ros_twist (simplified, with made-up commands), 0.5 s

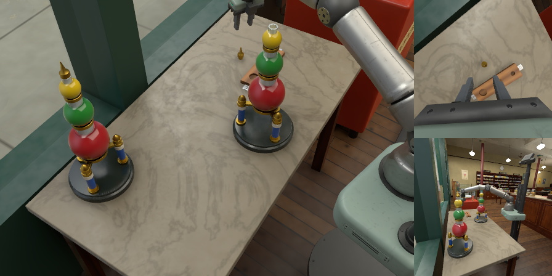R 768 -109 171, 14 -4 -99, -27 -96 0, 42. Base. Camera -106 814 1085, 49 -41 -77, -67 -74 -3

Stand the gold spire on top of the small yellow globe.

twist: {linear: {x: 0.028, y: -0.017, z: -0.150}, angular: {x: 0.00, y: -0.03, z: 0.00}}
gripper: {position: 0.042}
cmd_vel: {linear: {x: 0.000, y: 0.000}, angular: {z: 0.000}}
